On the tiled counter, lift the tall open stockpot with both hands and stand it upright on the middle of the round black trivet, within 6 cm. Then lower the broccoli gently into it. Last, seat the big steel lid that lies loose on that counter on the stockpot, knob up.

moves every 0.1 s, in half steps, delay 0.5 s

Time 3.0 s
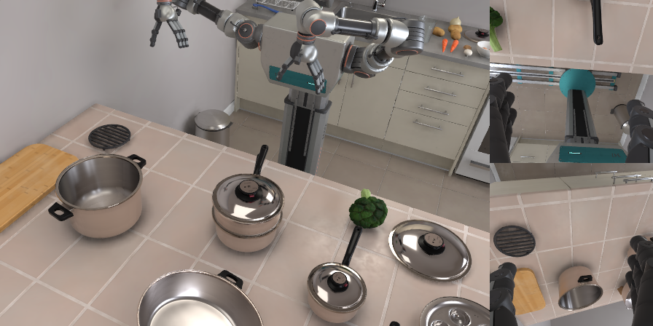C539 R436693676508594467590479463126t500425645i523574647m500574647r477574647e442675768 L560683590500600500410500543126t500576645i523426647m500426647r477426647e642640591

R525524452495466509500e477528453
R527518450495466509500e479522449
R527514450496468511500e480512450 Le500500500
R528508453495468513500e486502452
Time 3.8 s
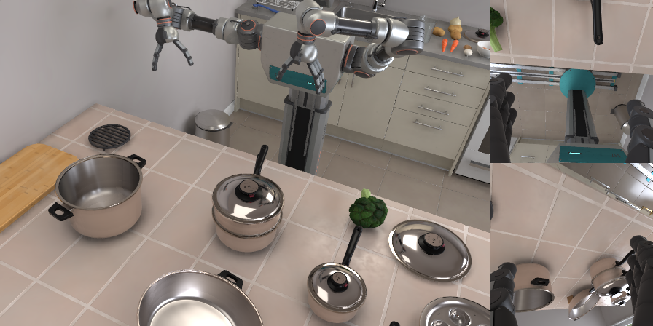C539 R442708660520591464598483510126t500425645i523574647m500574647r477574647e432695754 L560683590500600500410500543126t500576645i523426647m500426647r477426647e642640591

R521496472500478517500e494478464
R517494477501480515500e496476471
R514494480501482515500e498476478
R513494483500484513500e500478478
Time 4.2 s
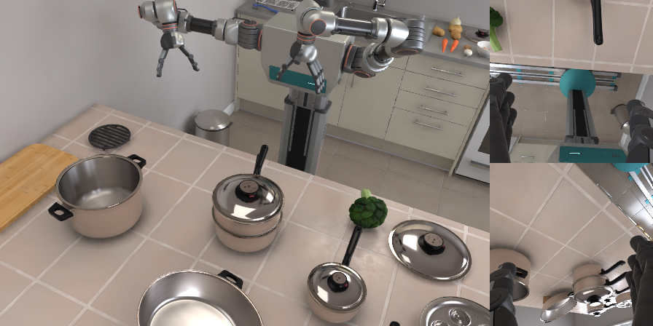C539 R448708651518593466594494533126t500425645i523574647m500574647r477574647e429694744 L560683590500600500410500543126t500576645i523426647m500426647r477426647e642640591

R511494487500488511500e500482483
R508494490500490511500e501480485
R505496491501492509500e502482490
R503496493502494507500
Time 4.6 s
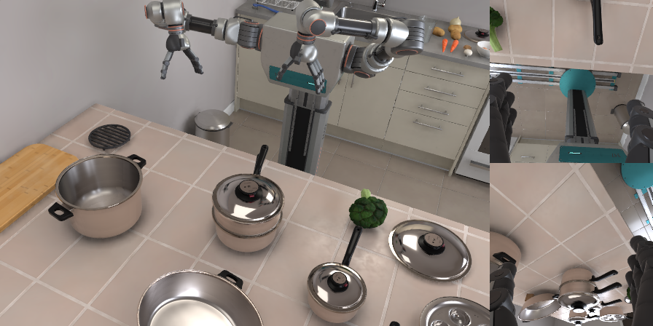C539 R452707645511594469587505549126t500425645i523574647m500574647r477574647e428689736 L560683590500600500410500543126t500576645i523426647m500426647r477426647e642640591

R501498496500496504500
hold
hold
R506506472500498500500t500501500i500499500m500499500r500499500 L487512482496500500500t500498500i500502500m500502500r500502500
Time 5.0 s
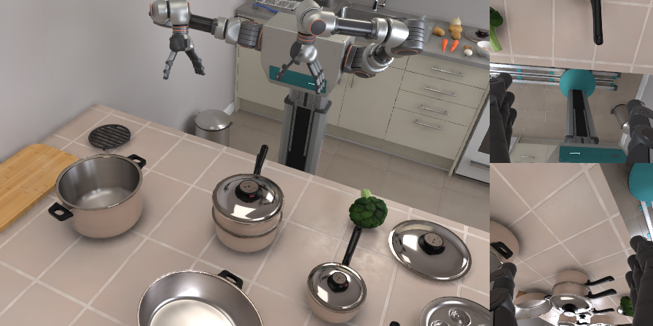C539 R455706642506595470582513556126t500425645i523574647m500574647r477574647e428685732 L560683590500600500410500543126t500576645i523426647m500426647r477426647e642640591

R511512442499496502500t500507500i500493500m500493500r500493500 L475526463492498504500t500493500i500507500m500507500r500507500
R515518416499494502500t500512500i500488500m500488500r500488500 L467538445490498505500t500488500i500512500m500512500r500512500
R515520403497492501500t500511500i500489500m500489500r500489500e504484422 L462544437487498506500t500489500i500511500m500511500r500511500
R517522397497492501500t500509499i500490499m500490499r500490499e508484417 L460546436485498507500t500491500i500511500m500511500r500511500
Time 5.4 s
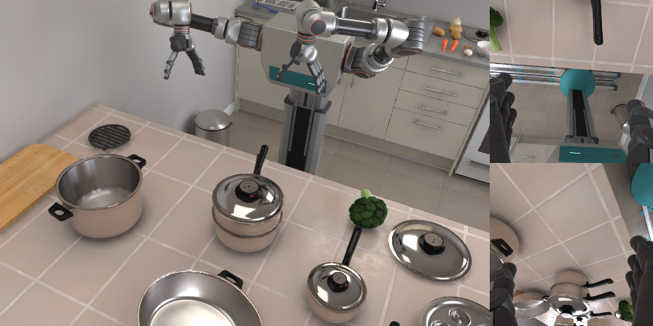C539 R455706641504596471580515558126t500425645i523574647m500574647r477574647e428683731 L560683590500600500410500543126t500576645i523426647m500426647r477426647e642640591

R518520400495494502500t500507499i500489499m500489499r500489499e513486415 L457544437485498507500t500493500i500511500m500511500r500511500
R518522400495494502500t500506500i500496500m500496500r500496500e515494414 L457544437485496507500t500494500i500511500m500511500r500511500
R517520397495492502500t500506500i500495500m500495500r500495500e520496413 L458544435485496507500t500494500i500511500m500511500r500511500
R518522396497492503500t500504500i500499500m500499500r500499500e525498411 L459546433485498507500t500493500i500511500m500511500r500511500
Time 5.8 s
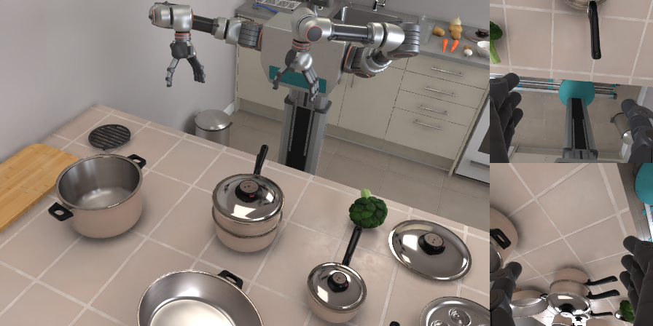C539 R457709628504596471578515561113t500433646i523564647m500564647r477564647e428681721 L554689582498600494410501543114t500567645i523436647m500436647r477436647e638643590

R518522396497494503500t500505501i500493500m500493500r500493500e530498413 L459548433485498507500t500492499i500511500m500511500r500511500
R520522396495494502500t500499500i500498500m500498500r500498500 L458546435482498508500t500491499i500510500m500510500r500510500
R519520398495492502500t500503499 L457546437482498508500t500490500i500505500m500505500r500505500
R517520397495492502500t500512499i500495500m500495500r500495500 L457544437484498509500t500490500i500504500m500504500r500504500
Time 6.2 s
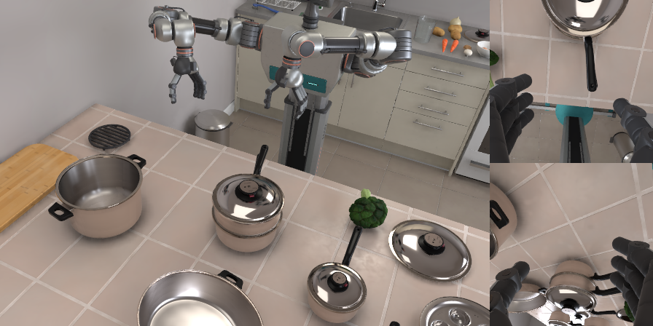C539 R461713606505595469574517565095t500441645i523555647m500555647r477555647e430678702 L545699568494598483409501540092t500559646i523449647m500449647r477449647e632647587

R517520397495494502500t500502499i500501500m500501500r500501500 L456546434485498507500t500490500
R517522397494494504500t500500499 L458546435485498507500t500499500e459526495
R516520399494494504500t500497500 L459544438485498507500t500488499i500508499m500508499r500508499
R517518410497494503500 L464538444486498508500t500496500i500501500m500501500r500501500
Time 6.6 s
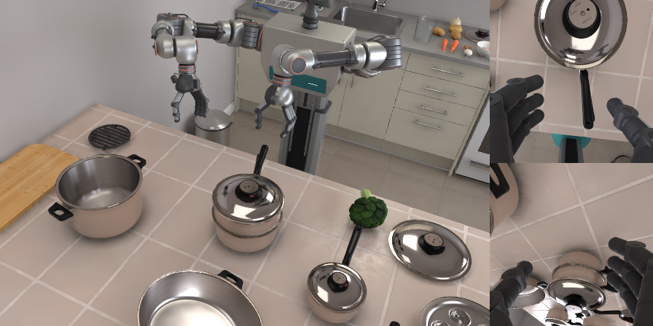C539 R466718583505595468570519569088t500444646i523550647m500550647r477550647e437678682 L536709553490596472408501539072t500550645i523461647m500461647r477461647e625652584

R515514420497494503500 L468536449486498508500t500491498i500504499m500504499r500504499
R512512434495496502500 L471530457489498507500t500500499i500497500m500497500r500497500
R509510448 L478522466492498505500t500501500
R503506469497498501500 L487512482
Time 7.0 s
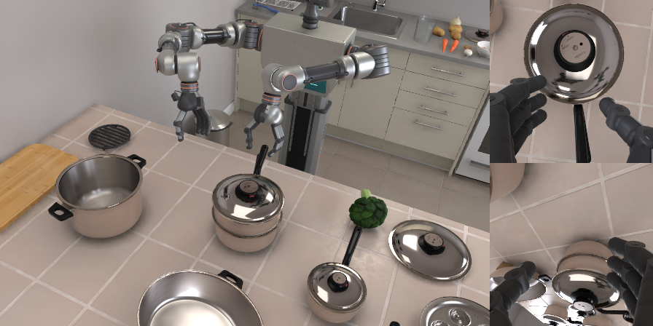C539 R469723561505594466566522572084t500448645i523550647m500550647r477550647e448681664 L527719539486592462407501538061t500542645i523464647m500464647r477464647e616659583

hold
hold
hold
hold
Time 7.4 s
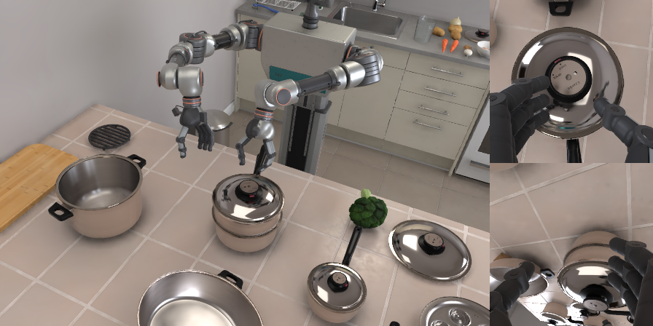C539 R472726545506594465563524574086t500447645i523551647m500551647r477551647e462684649 L520726528483588455407500536052t500536644i523466646m500466646r477466646e609665582

hold
L499502497
hold
L500500500
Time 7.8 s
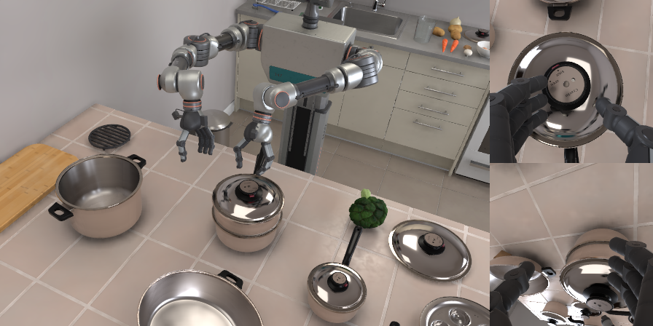C539 R473727543505593465562525575086t500447645i523551647m500551647r477551647e467685645 L519727527482587454407500536056t500538645i523465646m500465646r477465646e607667582

hold
hold
B500499500
B500493500
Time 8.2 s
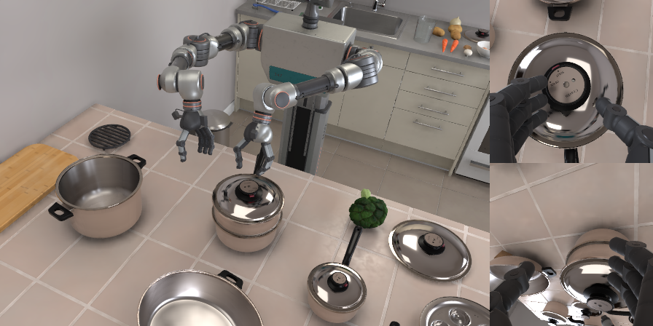C539 R473727543505593464562525575086t500447645i523551647m500551647r477551647e467685645 L519727527482587454407500536056t500538645i523465646m500465646r477465646e607667582

B500482500
B500469500
L490498505498500499500 B500457500
B500447500
L492500504 B500440500
B500437500
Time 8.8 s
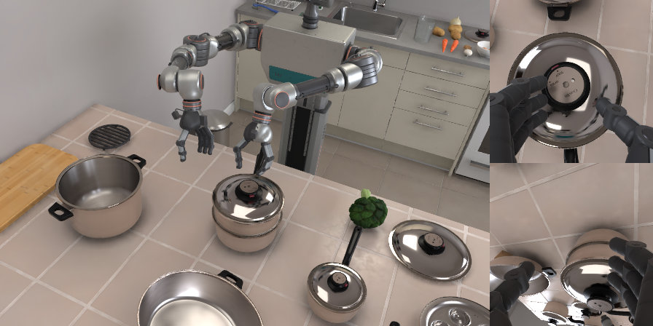C539 R472727543505593464562525575086t500447645i523551647m500551647r477551647e466685646 L519727527482587454407500536056t500538645i523465646m500465646r477465646e606667582

B500438500
B500441500
B500446500
B500454500
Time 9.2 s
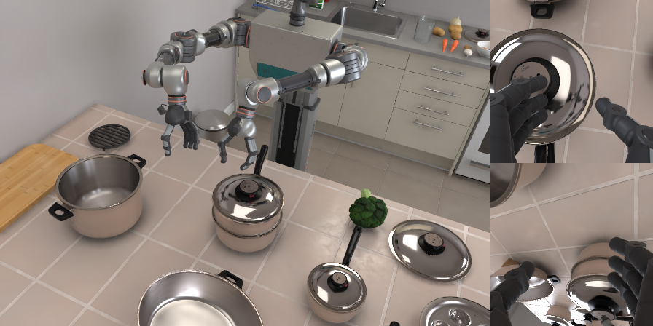C539 R456727550505593464562525575086t500447645i523551647m500551647r477551647e450685653 L503727534482587453407500536056t500538645i523465646m500465646r477465646e591667590

B500464500
B500476500
B500489500
hold
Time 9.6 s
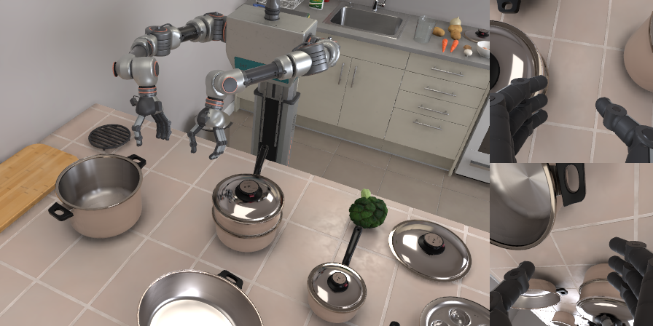C539 R431727563505593464562525575086t500447645i523551647m500551647r477551647e426685665 L478727547482586453407500536056t500538645i523465646m500465646r477465646e566667601

hold
hold
hold
R495500502
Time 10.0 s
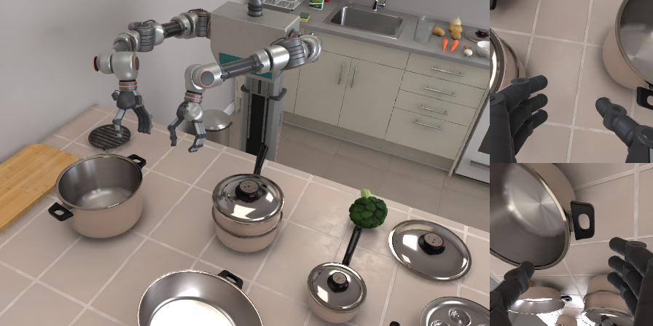C539 R416727570506593464562525575086t500447645i523551647m500551647r477551647e411685673 L462727554482586453407500536056t500538645i523465646m500465646r477465646e551667609

hold
hold
hold
hold
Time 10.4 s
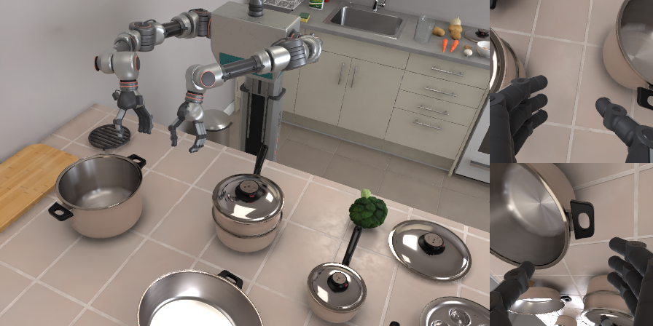C539 R417727569505593464562525575086t500447645i523551647m500551647r477551647e411685673 L464727553482586453407500536056t500538645i523465646m500465646r477465646e551667609

R498524493
R497548486
R499568480
R503578482
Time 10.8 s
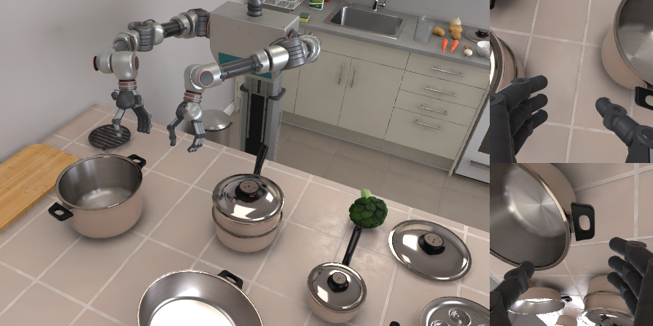C539 R416727570505593464562525575086t500447645i523551647m500551647r477551647e410685673 L462727554482586453407500536056t500538645i523465646m500465646r477465646e551667609

R502578488
R499572497
R499564502
R499554502
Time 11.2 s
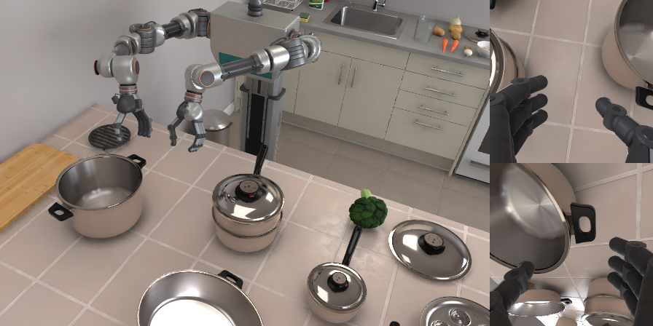C539 R416732568505593464562525575086t500447645i523551647m500551647r477551647e412687671 L463727554482586453407500536056t500538645i523465646m500465646r477465646e551667609

R500542500
R500534500
R501518498
R500506500
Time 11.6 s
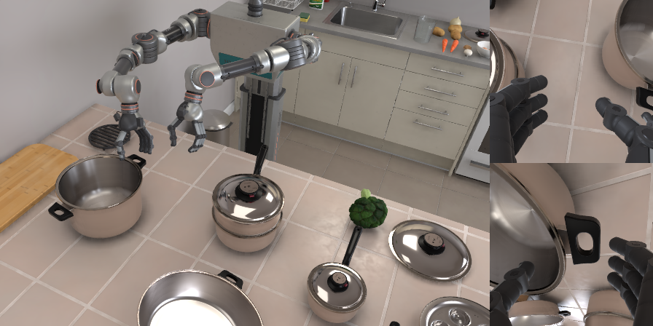C539 R417748566505593465562525575086t500447645i523551647m500551647r477551647e413696669 L463727554482587453407500536056t500538645i523465646m500465646r477465646e551667609

hold
hold
Rt500505500i500497500m500497500r500497500
Rt500510500i500492500m500492500r500492500
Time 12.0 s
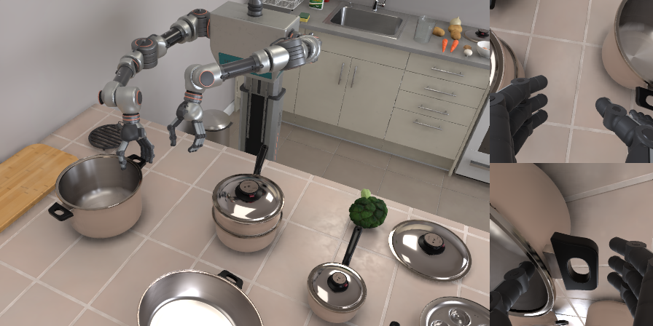C539 R416758566505593464562525575086t500447645i523551647m500551647r477551647e413701670 L463727554482587453407500536056t500538645i523465646m500465646r477465646e551667609

Rt500513500i500488500m500488500r500488500
Rt500509500i500488500m500488500r500488500
Rt500506500i500488500m500488500r500488500
Rt500504500i500488500m500488500r500488500
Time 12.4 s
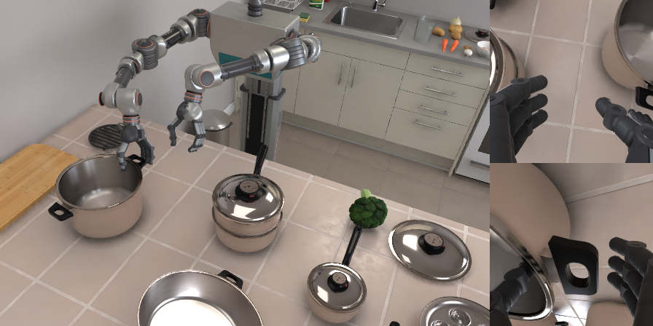C539 R416759566505593464562525575086t500447645i523551647m500551647r477551647e413702670 L463727554482586453407500536056t500538645i523465646m500465646r477465646e551667609

Rt500507500i500488500m500488500r500488500
Rt500512500i500495500m500495500r500501500
Rt500512500i500495500m500495500
Rt500506499i500498499m500497499r500494499
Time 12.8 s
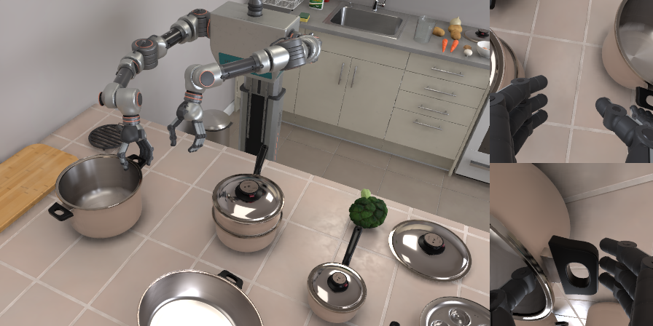C539 R416759566505593464562525575063t500458645i523539647m500539647r477539647e413702670 L463727554482586453407500536056t500538645i523465646m500465646r477465646e551667609

Rt500517495i500491497m500489497r500483496
Rt500529489i500485495m500482494r500476494
Rt500532488i500485496m500482495r500476494
Rt500533487i500488497m500481495r500474493
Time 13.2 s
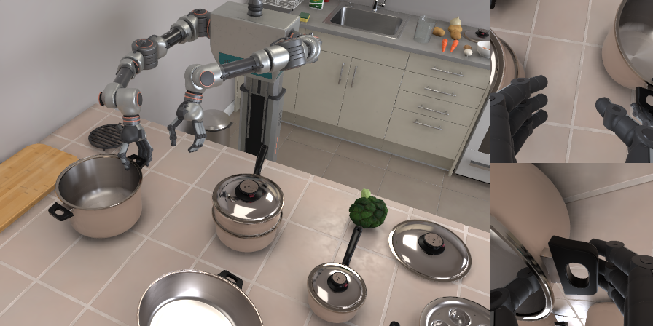C539 R416759566505593464562525575046t500464645i523528647m500528647r477535647e413702670 L463727554482586453407500536056t500538645i523465646m500465646r477465646e551667609

Ri500490498r500474493
hold
hold
hold
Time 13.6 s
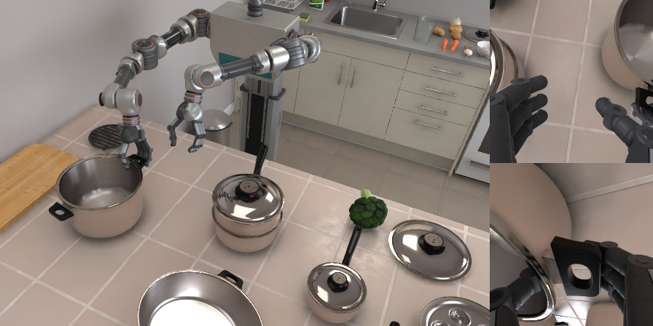C539 R416759566505593464561525575040t500468644i523519644m500525645r477533646e413702670 L463727554482587453407500536056t500538645i523465646m500465646r477465646e551667609

Rt500529489m500485496r500476494
R502498507
R509496516t500528490m500486496r500477494
R519494529
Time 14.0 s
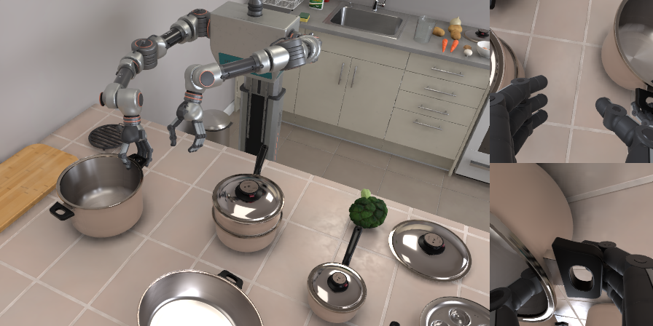C539 R417759566504593464561526575036t500469643i523518644m500523645r477531646e413702670 L463727554482587453407500536056t500538645i523465646m500465646r477465646e551667609

R529492541t500528491i500492498m500487497r500478495
R537490550
R543488557m500488497r500479495
R545488557t500528491
R541490556
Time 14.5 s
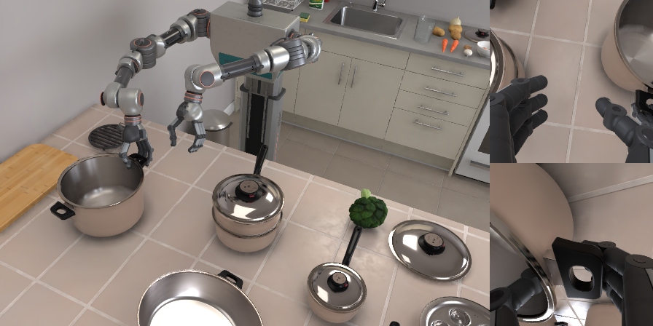C539 R417759567504593463561527574035t500469643i523518644m500522645r477530646e411701671 L463727553482587453407500536056t500538645i523465646m500465646r477465646e551667609

R539492555
R541490556t500527491i500493498m500489497r500480495
R542490554
R537492548
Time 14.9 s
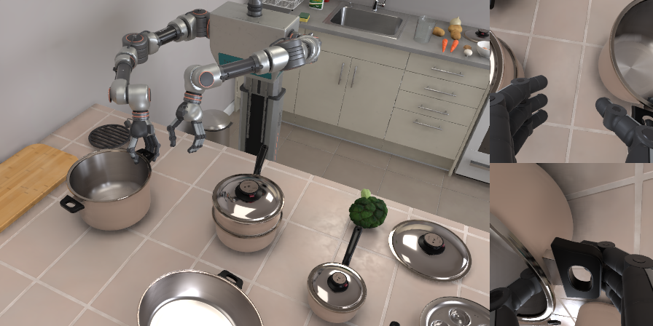C539 R423759576504593463561527574035t500468644i523517644m500522645r477530647e402699678 L462727553482587453407500536056t500538645i523465646m500465646r477465646e551667609

R530492539
R524492533
R517494523
hold
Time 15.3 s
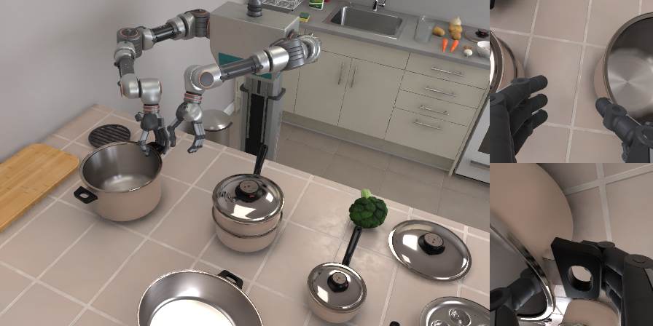C539 R431759587504593463561527574036t500468644i523517644m500522645r477530647e395696684 L462727553482587453407500536056t500538645i523465646m500465646r477465646e551667609

R506492507
hold
Rt500526492m500490497r500481495
R500500500500500500500
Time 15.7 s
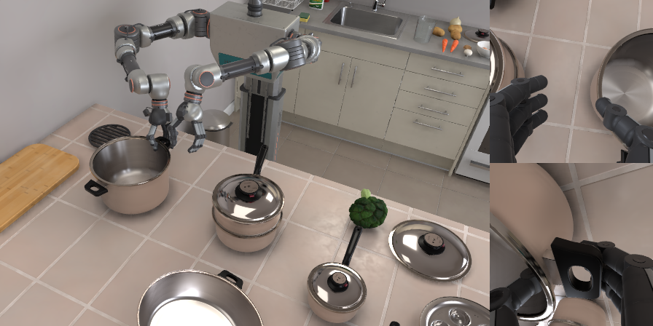C539 R437759595504593463561527574036t500468644i523517644m500522645r477530647e393695687 L463727553482587453407500536056t500538645i523465646m500465646r477465646e551667609

hold
hold
hold
Rt500522494i500493498m500490498r500482496
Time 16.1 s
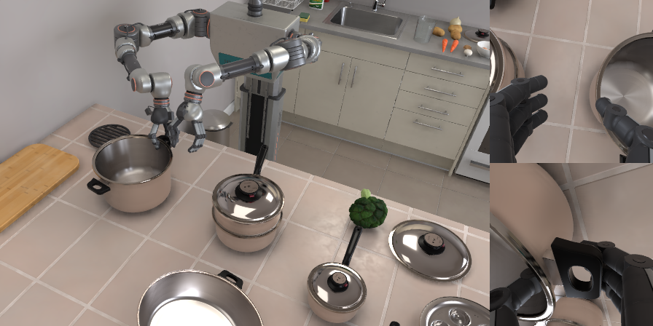C539 R438759596504593463561527574035t500469644i523517644m500522645r477530647e392695688 L463727554482587453407500536056t500538645i523465646m500465646r477465646e551667609

Rt500510498i500496499m500495499r500492499
Rt500499500i500499500m500499500r500500501
Rt500499500i500501500m500501500r500501500
Rt500498500i500501500m500501500
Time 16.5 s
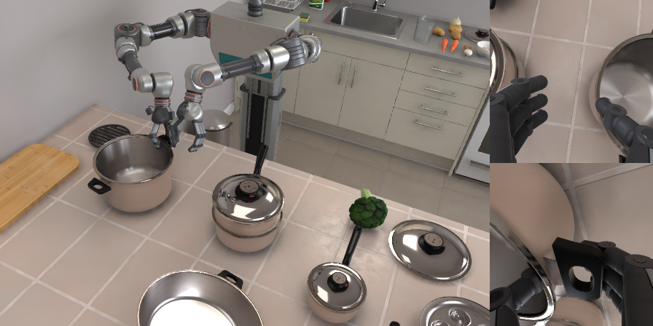C539 R438759596503593463561528574035t500470644i523518644m500522645r477530646e392694688 L463727554482586453407500536056t500538645i523465646m500465646r477465646e551667609

Rt500498500i500501500m500501500r500500499
Rt500496500i500502500m500502500r500502500
Rt500490501i500517501m500513500r500507499
Rt500485501i500526501m500521500r500513499
Ri500528500m500523499r500514499
Rt500493500i500513500m500513499r500511499
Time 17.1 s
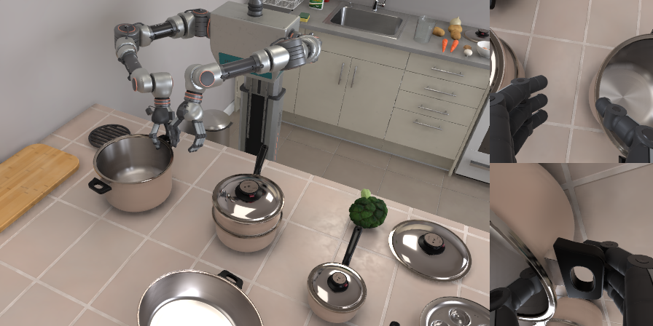C539 R438759597504593463561527574040t500468644i523521645m500526646r477534647e392695688 L463727554482586453407500536056t500538645i523465646m500465646r477465646e551667609

Rt500497500i500502500m500502500r500503500
Ri500496501m500497501r500497500
R500500500r500495500
R501496503503500497500m500498500
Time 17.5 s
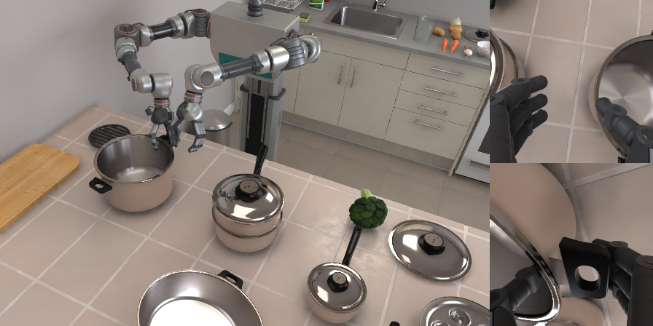C539 R438759596504593463561527574060t500460645i523536646m500538647r477542647e392695688 L463727554482587453407500536056t500538645i523465646m500465646r477465646e551667609

R505496504
R504498506m500499500
R502486505499498502500 L497502501
R501468503499494504500 L493506502
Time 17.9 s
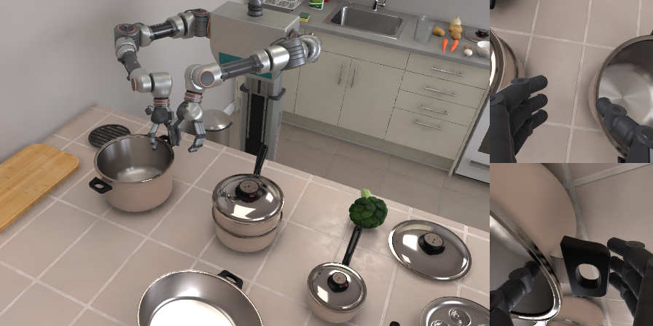C539 R438759596504593463561527574077t500453645i523548646m500548646r477550646e392695688 L463727554482586453407500536056t500538645i523465646m500465646r477465646e551667609

R501446503500488506500 L489508502
R501428503499482508500 L484512503
R494420500497474514500 L480514503
R481424495497466518500 L478516502
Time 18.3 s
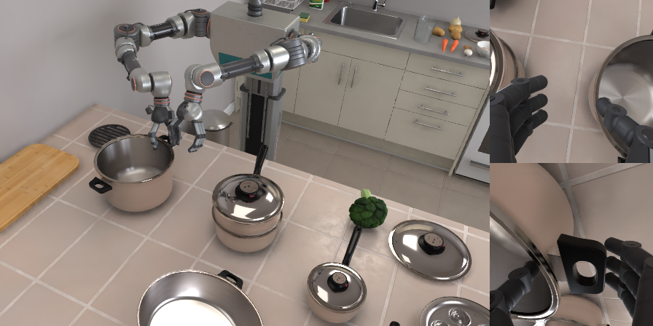C539 R439758597505593465561525575076t500453645i523546647m500546646r477546646e392695688 L463727554482586453407500536056t500538645i523465646m500465646r477465646e551667609

R462450488498458523500 L480514501
R447484482496452526500 L484512503
R438502479496448528500 L487512501
R434506477498448529500 L487510501
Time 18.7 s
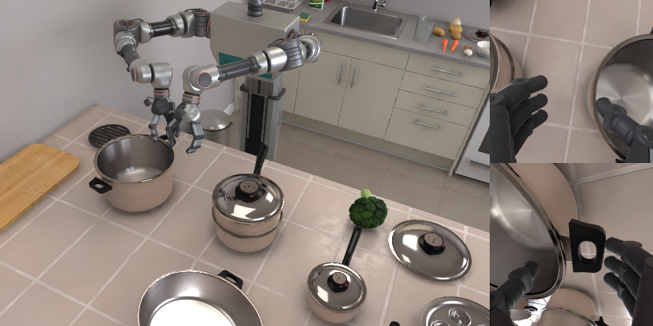C539 R439747598504593464554528579076t500453645i523546647m500546647r477546646e392689689 L460729554482587453407500536056t500538645i523465646m500465646r477465646e548668609

R434504477498450529500 L487510501
R436504478498450529500 L489510502
R438504479499448532500 L489510502
R438504477499448532500 L487510501
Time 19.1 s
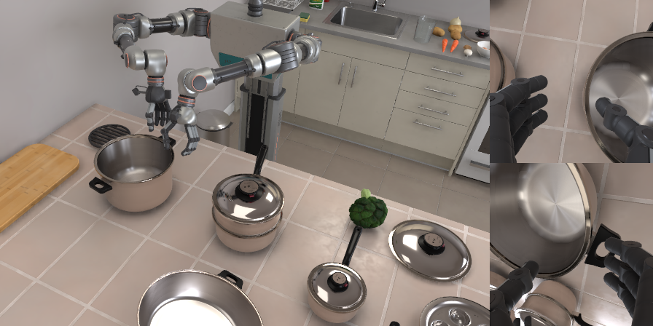C539 R432736595500593462522537590076t500453645i523546647m500546647r477546646e392684690 L456732555482587453407500536056t500538645i523465646m500465646r477465646e544671610

R438504477500450530500 L487510501
R436504478501450530500 L487510501
R436504478503450533500 L487510501
R438504479503452533500 L489510502
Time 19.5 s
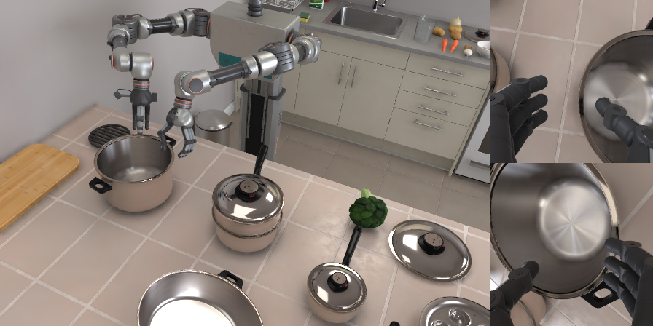C539 R417737590495592460478538590076t500453645i523546647m500546647r477546646e391686691 L454734555482587453407500536056t500538645i523465646m500465646r477465646e541673611

R443504481501456530500 L489508500
R449504483503460527500 L489508500
R456504486502466522500 L490508503
R464502487502472518500 L493506502
